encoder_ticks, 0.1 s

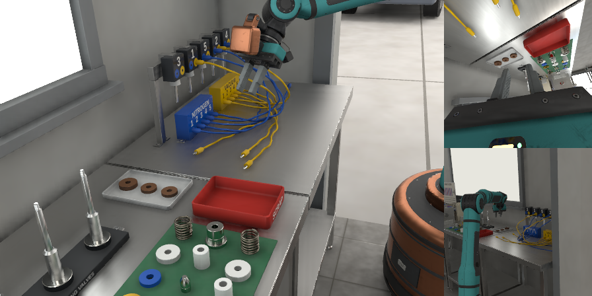R joints -46 12 85 26 50 -44, 591 661 1009, 13 63 -77, -98 20 0, 31. Camera 89 1572 1349, 49 -76 -44, -85 -52 -6
1523,2188,3019,2348,2618,1552,31

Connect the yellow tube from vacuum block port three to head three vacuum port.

1519,2211,3060,2426,2608,1407,31
